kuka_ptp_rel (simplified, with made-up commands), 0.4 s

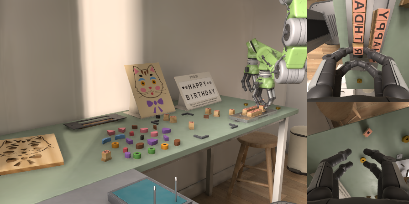R joints 13 -8 30 89 122 145 -51, 443 -280 848, 0 0 -100, -94 34 0, 28, tips 19 -22 147, 18 22 146, -18 22 146, -18 -22 146. L joints -52 -22 38 88 138 127 -1, 278 -73 814, -1 -7 -100, 99 -14 0, 17, tips 19 17 145, 18 -16 146, -18 -4 142, -18 6 141. Torso joints 745. Base. Camera -296 1433 1170, 65 -73 -22, -75 -66 0

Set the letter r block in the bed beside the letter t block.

R: PTP_REL {A1 -0.05, A2 0.01, A3 0.05, A4 -0.02, A5 -0.06, A6 0.05, A7 0.00}
R: GRIP(27.8)
L: PTP_REL {A1 0.10, A2 -0.05, A3 -0.25, A4 0.03, A5 0.31, A6 -0.47, A7 0.18}
L: GRIP(2.8)
